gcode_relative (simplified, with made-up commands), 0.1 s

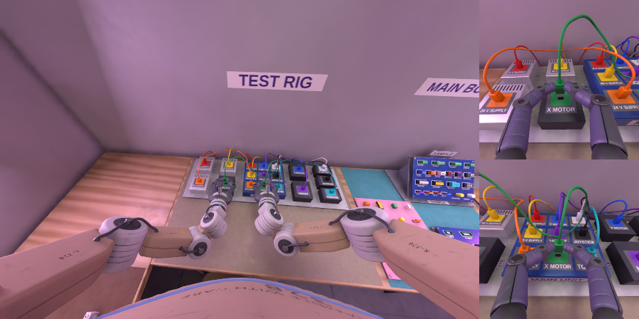R 489 -113 893, 89 -10 -44, -10 -99 1, 10, tips 0 -14 145, 0 12 146. L 504 68 892, 95 -6 -32, -7 -100 0, 10, tips 0 14 146, 0 -12 146. Base. Head 0 48. Camera 95 0 1490, 67 0 -75, 0 -100 0

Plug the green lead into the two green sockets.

T1 G91 G1 X-0.4 Y-0.4 Z-3.2 A0.0 B0.0 C0.0 S0.0
T2 G91 G1 X-0.2 Y0.2 Z-3.5 A0.0 B0.0 C0.0 S0.4
